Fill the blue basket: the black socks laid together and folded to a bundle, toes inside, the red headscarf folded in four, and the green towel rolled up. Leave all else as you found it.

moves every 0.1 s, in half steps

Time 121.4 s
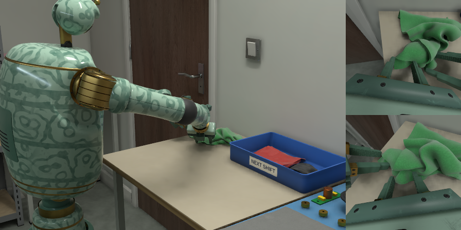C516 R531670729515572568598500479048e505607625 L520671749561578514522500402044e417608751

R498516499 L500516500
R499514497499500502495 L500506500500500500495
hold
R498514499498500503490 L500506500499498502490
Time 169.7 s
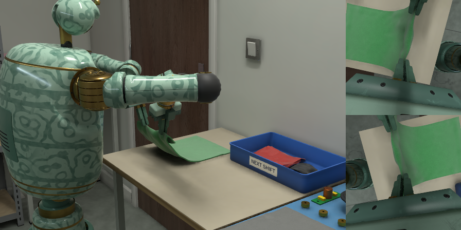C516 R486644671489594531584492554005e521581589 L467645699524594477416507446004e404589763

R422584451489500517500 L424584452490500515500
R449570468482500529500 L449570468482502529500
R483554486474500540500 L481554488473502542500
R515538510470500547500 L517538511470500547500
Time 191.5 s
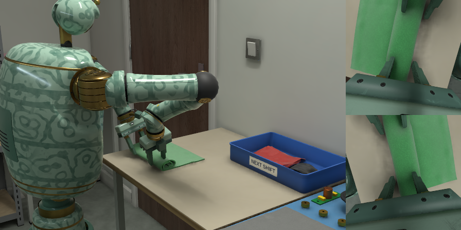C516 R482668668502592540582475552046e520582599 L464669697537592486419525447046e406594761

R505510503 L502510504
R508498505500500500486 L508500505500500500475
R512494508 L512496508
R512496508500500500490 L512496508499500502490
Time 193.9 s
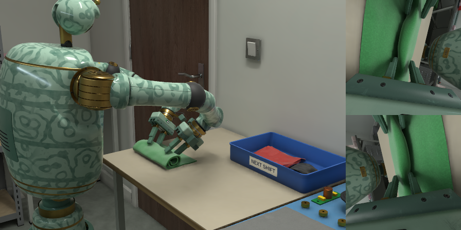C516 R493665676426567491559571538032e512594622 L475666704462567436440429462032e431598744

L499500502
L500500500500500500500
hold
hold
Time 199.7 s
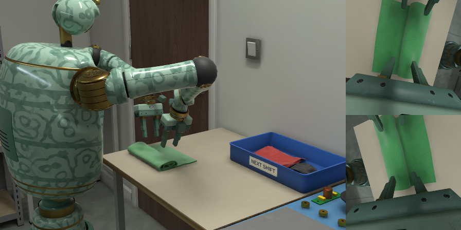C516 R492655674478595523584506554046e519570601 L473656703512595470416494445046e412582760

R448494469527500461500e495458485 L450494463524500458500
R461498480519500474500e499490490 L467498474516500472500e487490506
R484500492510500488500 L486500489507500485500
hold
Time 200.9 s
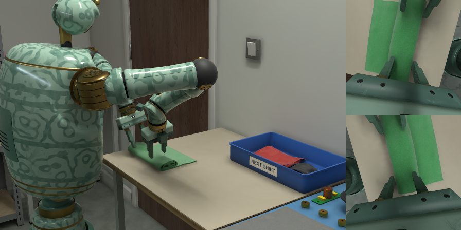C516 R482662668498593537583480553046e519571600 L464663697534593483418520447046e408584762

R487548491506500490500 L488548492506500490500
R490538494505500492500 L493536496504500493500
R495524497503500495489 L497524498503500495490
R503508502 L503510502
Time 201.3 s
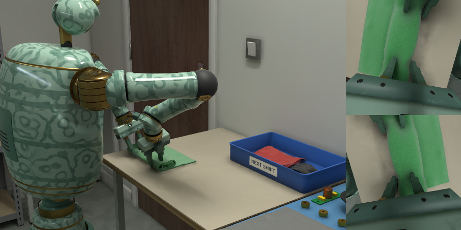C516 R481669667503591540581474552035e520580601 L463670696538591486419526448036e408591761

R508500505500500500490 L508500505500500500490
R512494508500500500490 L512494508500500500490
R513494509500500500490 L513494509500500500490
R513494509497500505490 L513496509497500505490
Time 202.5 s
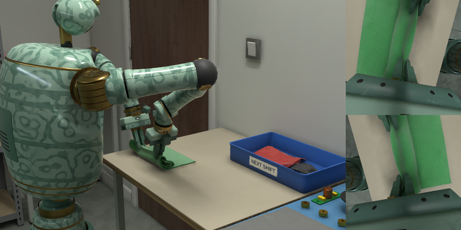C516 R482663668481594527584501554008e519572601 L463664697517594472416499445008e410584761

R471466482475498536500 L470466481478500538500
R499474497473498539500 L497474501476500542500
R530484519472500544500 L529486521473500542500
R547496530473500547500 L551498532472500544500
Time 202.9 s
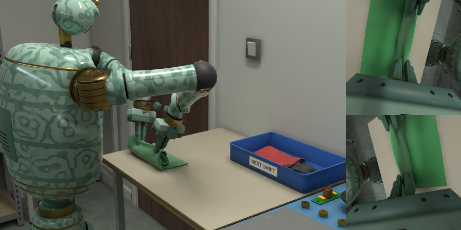C516 R484659669455589510579534550008e519574602 L465660698491589455422466448008e413583759

R551506532474500545500 L554506534473502542500
R549514531473500542500 L551514532473502542500
R544520531474500540500 L547520530474500540500
R533522523480500532500 L535522523480500532500
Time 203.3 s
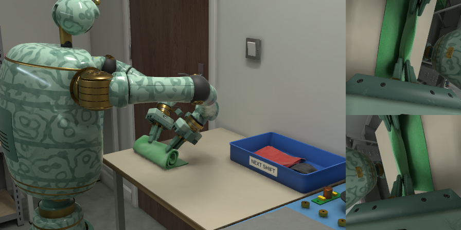C516 R494662676431572494564565541008e515587616 L475663704466572439436435459008e428591749

R517520514488500523526 L520520513487500520526
R507510504494500510500 L507512504495500508500
hold
hold
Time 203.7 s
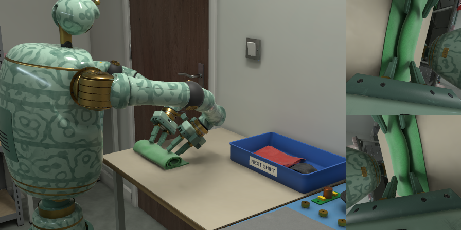C516 R496664677426567491560571538034e511594624 L477665705462567436441429462034e434596742

R502500501501500498500 L503500502
R512496508505500492500 L513494509507500493500
R525490516511500483500 L525488516511500483500
R532484520513500480500 L531484522513500480500
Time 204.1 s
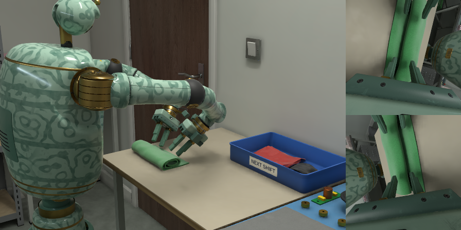C516 R499663679431572495565564541034e511592623 L481664708467572439435436459034e434594742

R531482518514500478504 L528482520514500478503
R513470506518500469500 L511470509521500471500
R494456494524500458507 L492456495526500460504
R472456480530500453500 L470456481530500453500
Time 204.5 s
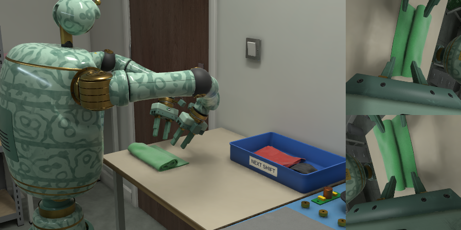C516 R501656680451587506577540549041e516581615 L482657709486587452423460450041e427585750

R454470468532500449504 L451470469531500451503
R443484463532500449500 L441484462532500449500
R438492463531500451500 L439492459529500450500
R445498467527500461500 L446496461522500457500
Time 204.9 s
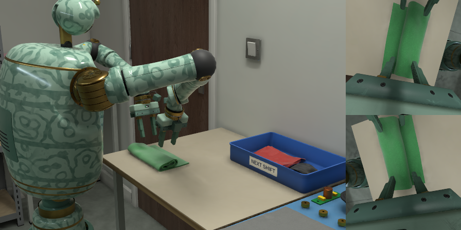C516 R490653673484595527584499554045e518565601 L471655702518595474416501446044e412575760

R457500475520500472500e496474491 L459498471517500470500
R475500487512500484500e502504494 L479500484511500483500
L493500493504500493500e500498500
hold
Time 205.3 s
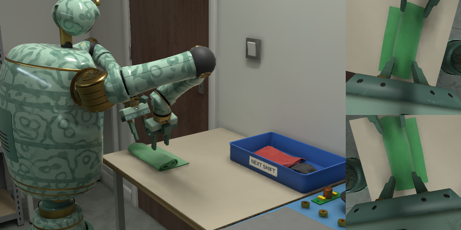C516 R485653670493594535583486553045e518562600 L467654699529594480417514446044e409574761

hold
hold
hold
R495510497502500497500 L495510497501500498500
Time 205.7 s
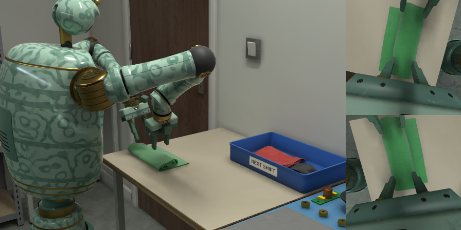C516 R485654670493594535583486553045e518562600 L467655699529594480417514446044e409574761

R488522492503500495503 L488522492503500495503
R483536489504500493500 L481538488504500493500
R481544488505500492500 L481546488505500492500
R483550489506500490500 L483550489505500492500
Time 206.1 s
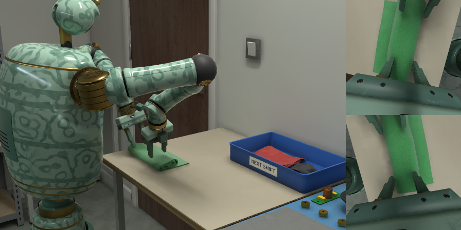C516 R482662668498593538582480553048e519568601 L464663697534593483418520447047e410580761

R487550491506500490500e506564502 L487548491505500492500
R490540494505500492500e505560496 L492538495505500492500
R497526498503502495488e503544492 L498526496504500493488
R503510502 L502512501
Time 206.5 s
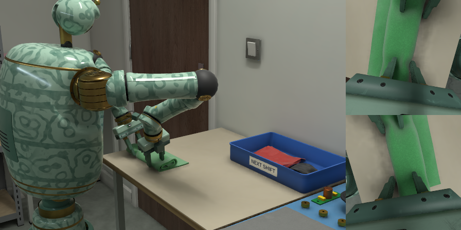C516 R481669668503591540581474552036e520580601 L463670696538591486419526448035e411587760

R508500505501500498476 L508500505500498500490
R513496506 L512496508500500500490
R515494507499500502490 L513496509499500502490
R515494507497500505490 L512496510497500505490
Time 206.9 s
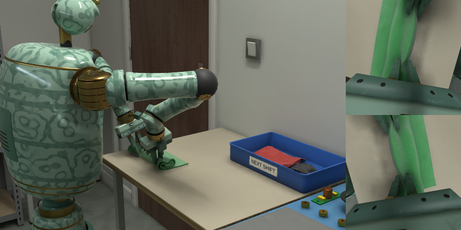C516 R483668669502591540581475552014e520579601 L465669697538591486419525447017e411586760

R512496508494500510493 L511496509494500510491
R508496505491500513493 L507496507491500513491e508476498
R505496503490500515495 L505496503490500515494
R502498501494500510495 L502496501494500510494
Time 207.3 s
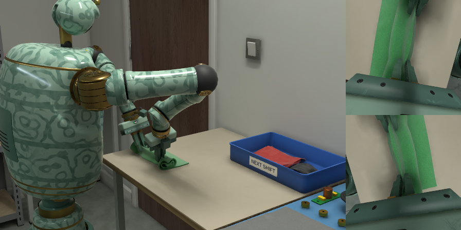C516 R485667670494593535583485553008e520576601 L466668698530593480417515446010e412582760

R498496499496500507500e500500496 L498496499496500507495
R487484491489500514500e502498489 L487486494492500516495
R476470482480500528500e501484491 L475472487483500530495
R469462478477500535500 L470464481477500535500
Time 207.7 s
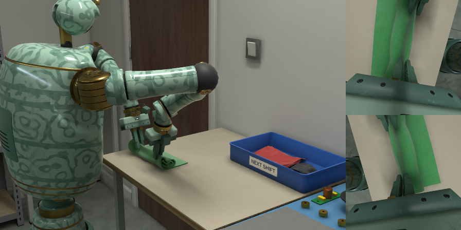C516 R482663668482595527584501554008e520574600 L463664696517595472416499445009e412579760

R471464482475498539500 L473466483476500537500
R500474500474498540500 L499474502477500540500
R532484520473500542500 L531484522475500543500
R551496532472500544500 L552496533472500544500
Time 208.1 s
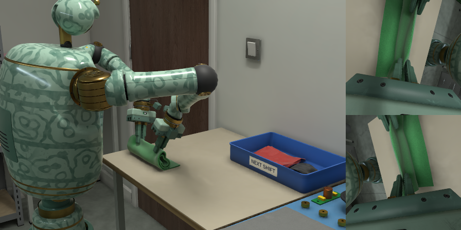C516 R484659669456589510579534550008e520576600 L465660698490589456422466448009e415578758

R554506534472500544500 L556506535470502543500
R550516534472500544500 L551516535472502544500
R544522531476500542500 L547520530474500540500
R534522521481500533500 L536522521480500532500
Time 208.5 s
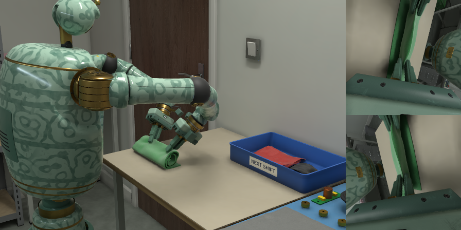C516 R494662676431572495564565541007e515588616 L476663705466572439436435459009e429589748

R520518513487500520527 L521520511487500520525
R506512506494498510500 L507512504494500510500
hold
hold
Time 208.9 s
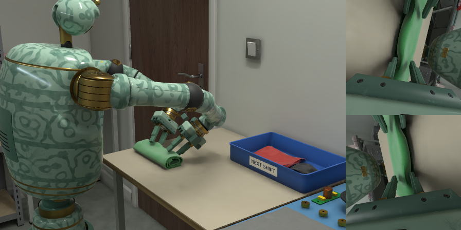C516 R496664677426566491559571539035e510595624 L478665706462566436441429462034e435594741

R503498499499500497500 L502500501503500499500
R515494507504502490500 L513494509507500493500
R525488516511500483500 L525488516511500483500
R532484520513500480500 L532484520513500480500
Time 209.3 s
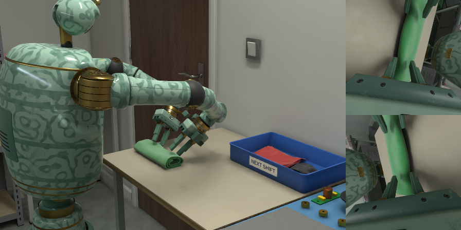C516 R500662679431572494564564542034e511592623 L481664708467572440436436458034e435592741

R529482518514500478503 L528482520514500478504
R515472507519500470500 L511470509519500470500
R494458494525500461504 L492458497525500461503
R472456480527500453500 L471456482529500454500
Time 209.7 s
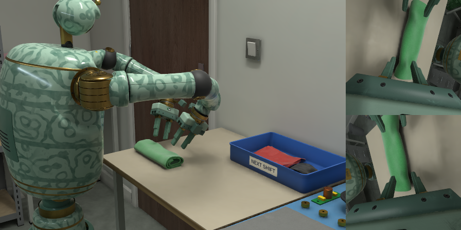C516 R501656680450586506577541549042e516583615 L483657709485586452423459450041e428583749

R456468469529500450503 L453470470531500451504
R443484463533500448500 L439484461532500449500
R438494460535500449500 L435492456531500448500
R442496465529500459500 L443496459525500457500
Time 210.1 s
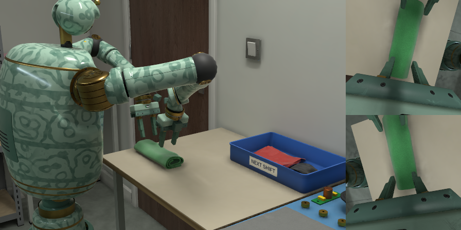C516 R490654673484595528584498554045e519567600 L471655702518595474416501446045e414571759

R455498474520500472500e492460497 L458498469517500470500
R475500487512500484500e495482504 L477500483509500482500
hold
R497502498
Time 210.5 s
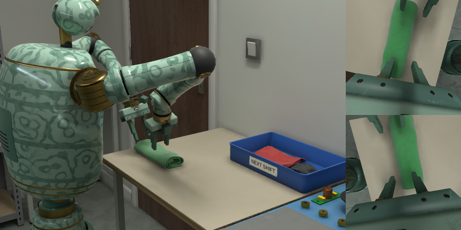C516 R485653670493594535583486554045e518562600 L467655699529593480417514446045e411569759

hold
R498500499
R500506500501500498500 L500506500501500498500
R503518502502500497503 L503518502502500497503
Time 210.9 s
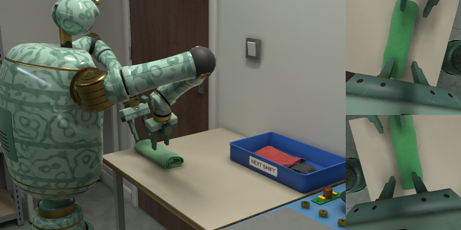C516 R485654670494593535583485554045e518563600 L467656699530593480417515446045e411569759

R505532503504500493500 L506532502503500495500
R507542504505500492500 L508542503505500492500e515526495
R505550503506500490500 L507548504506500490500
R505552503506502490500 L505550503506500490500
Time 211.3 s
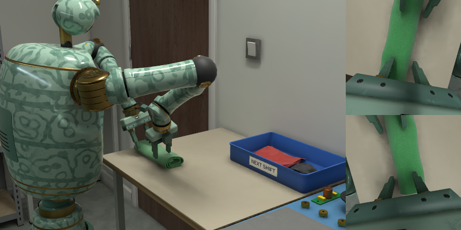C516 R487664671499592538582478553048e519570602 L469665700535592484418521447048e414575759

R502544501505502492500 L503542502505500492500
R502530501504500493488 L502530501504500493487
R503514502 L503514502
R507502504501500498475 L507504504501498498482
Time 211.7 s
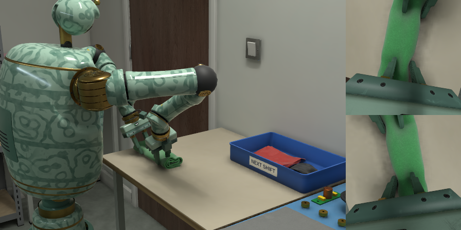C516 R488669672503591541581474552026e519577603 L469670700539591486419526448024e414581759

R510498506 L510498506
R515498507499502502490 L511498509499500502490
R515496507498500503490e500498496 L514498511497500505490
R515496507495500508491e500496496 L514498511495500508492
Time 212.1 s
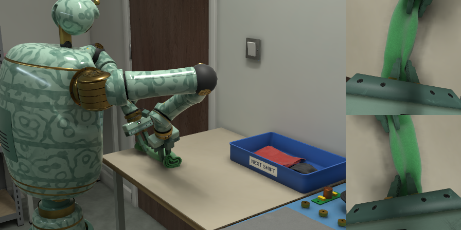C516 R490668673502592540581475553014e519576602 L472669702537592485419524447011e415580759

R511496505490500512491e499492502 L509498508494500513492
R507496504489500514493e499494502 L506498506492500516494
R503498502492500512493 L503498502492500512494e504492498
R502500501496500507494 L502498501496500507495
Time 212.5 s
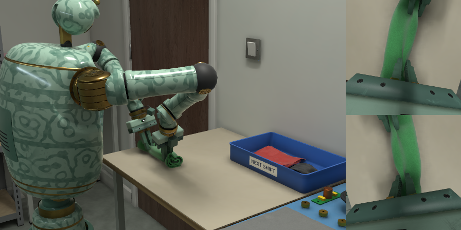C516 R491667674494594535583486554012e519575602 L473668703529593480417515446009e416576758

R488492492492502512500e502500494 L485492493492500512495e492502505
R469478478485500524500e502492489 L467478481485500524495e490494505
R454466468479500534500e501488487 L452468472479500534500
R450460466476500537500 L448462467478500538500
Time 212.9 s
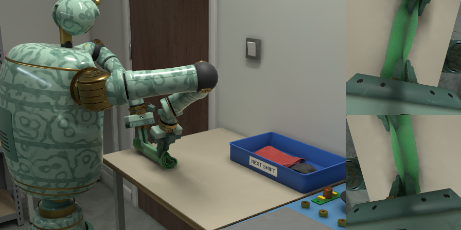C516 R485662670478594525584506554012e520574600 L466664699514594470416495446009e414576759

R477468483470500543500 L474468486474500545500
R516482508464498553500 L514482511468500553500
R539496527462498559500 L541498529462500559500
R544510531465500558500 L547514530463502557500
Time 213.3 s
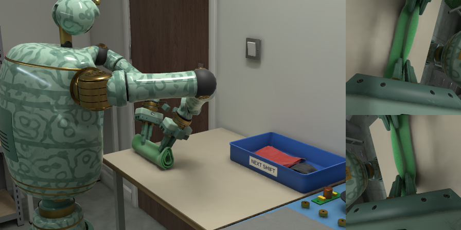C516 R488660672445584502574547547012e519580605 L469661701480583449426453452009e420580756

R536518525469500552500 L540520526466502550500
R524520518477500540500 L528520516475500536500
R514516511486500526522 L515516510485500524525
R504508505 L505508503492500512500
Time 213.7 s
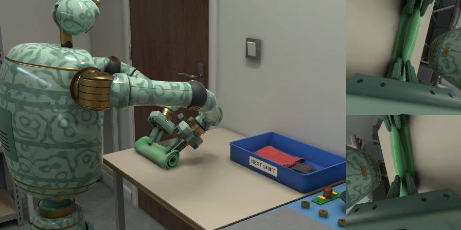C516 R493664675426567492559571538031e513592620 L474665704462567436440430461026e432592744

hold
R498500499
R505498503502500497500 L505498503502500497500
R517492511506500490500 L519492512508500488500
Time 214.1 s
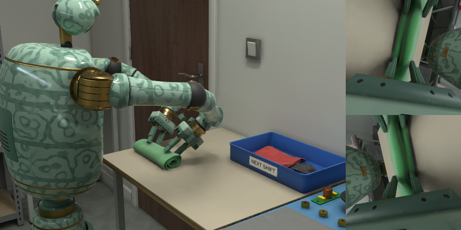C516 R494664676427568492560569539034e512593621 L475665705463568437440430461033e433592743

R529486518511500483500 L529486518512500481500
R532484520513500480500 L532484520513500480500
R525480516514500474524 L524480515518500476524
R506470502522500462500 L503470502525500464500
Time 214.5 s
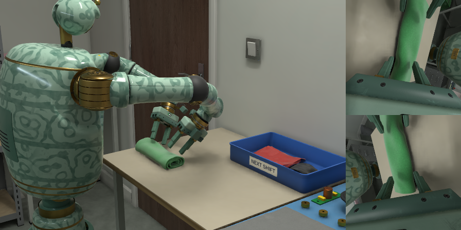C516 R500660679440580499571554545058e514588619 L481662708475580445429446454058e432587746

R488456490530502453500 L484456492530500453500
R471458479534502446523 L468456480533500448523
R456474469534500443500 L453472470534500446500
R444488465535500444509 L444488462535500444509
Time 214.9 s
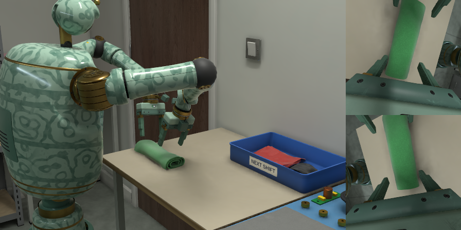C516 R493654674474595520584511553090e519571602 L474655704508594468417489446090e417572756

R445494467532500454500 L445494463527500453500
R455496474523498467500 L457496468518500464500
R475500487514500483500 L477500483510500480500
R492500497 L494500494
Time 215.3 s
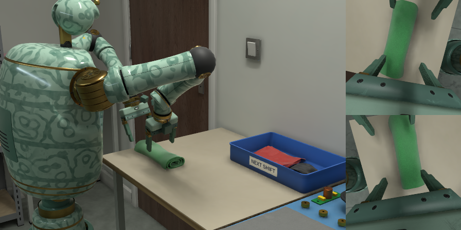C516 R485653670494594535583486553090e518562599 L467654699529594480417514446090e413565758

L500500500500500500500
hold
R500500500500500500504 L500500500500500500504
R510506504499500502500 L509506508499500502500
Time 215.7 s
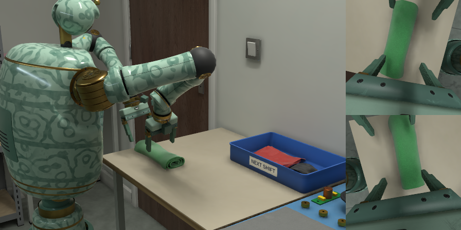C516 R486654670493594535583486553094e518563599 L467655699529594480417514446094e413565758

R523514508497500505504 L520512517497500505506
R531532510495500508500 L526530526495500508500
R531548510494500510500 L528548527494500510500
R522562507494500510500 L520562520494500510500
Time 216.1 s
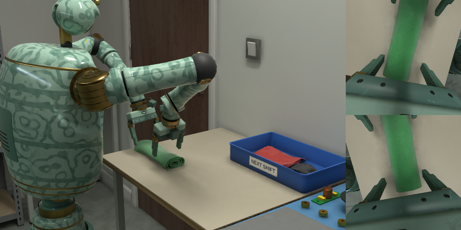C516 R492661672488594531584493554097e519567601 L472662704523594476416506446097e415569758

R513564506494500510500 L514564511494500510500
R504552500495500508500 L506552506495500508500
R502534501497500505500 L503536502497500505500
R500516500 L500518500
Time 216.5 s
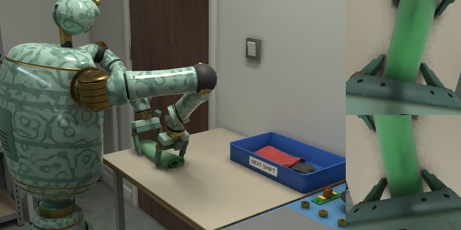C516 R493671673483595527584500554097e519576603 L474672705518595473416500446097e418577757

R498506499 L498506499
R498500499500500500500
hold
R500498500
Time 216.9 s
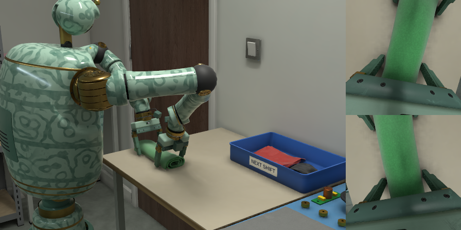C516 R493672673483595527584500554097e519576604 L474673705518595473416500446097e418578756

R500498500500500500472 L500498500500500500471
hold
hold
R500498500500500500497
